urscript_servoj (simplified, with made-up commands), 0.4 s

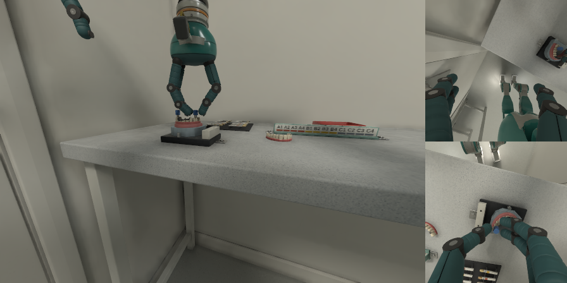R joints 135 44 -88 91 110 -85 -6, 500 -5 73, 0 0 -100, 17 99 0, 13, tips 0 -16 146, 12 14 147, -12 15 147. L joints 162 -17 110 106 62 101 -147, 452 230 193, 0 0 -100, 0 -100 0, 126, tips 0 75 145, 12 -74 147, -12 -74 147. Torso joints 366. Base. Camera 186 -10 78, 96 -10 -24, -11 -99 0
right: servoj([2.3490, 0.7691, -1.5289, 1.5850, 1.9244, -1.4845, -0.1116])
right: rq_move(229)
right: set_thumb([0.000, -0.016, 0.146])
right: set_index([0.012, 0.014, 0.147])
right: set_middle([-0.012, 0.015, 0.147])
left: servoj([2.8226, -0.2923, 1.9114, 1.8550, 1.0761, 1.7561, -2.5597])
left: rq_move(0)
left: set_thumb([0.000, 0.075, 0.145])
left: set_index([0.012, -0.074, 0.147])
left: set_middle([-0.012, -0.074, 0.147])
set_torso([0.366])
set_base([0.000, 0.000, 0.0000])

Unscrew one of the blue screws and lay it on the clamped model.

right: servoj([2.4289, 0.7561, -1.6428, 1.5634, 2.0010, -1.4131, 0.7813])
right: set_thumb([0.000, -0.015, 0.145])
right: set_index([0.012, 0.014, 0.146])
right: set_middle([-0.012, 0.014, 0.146])
left: servoj([2.8255, -0.2913, 1.9095, 1.8539, 1.0741, 1.7579, -2.5598])
set_torso([0.365])
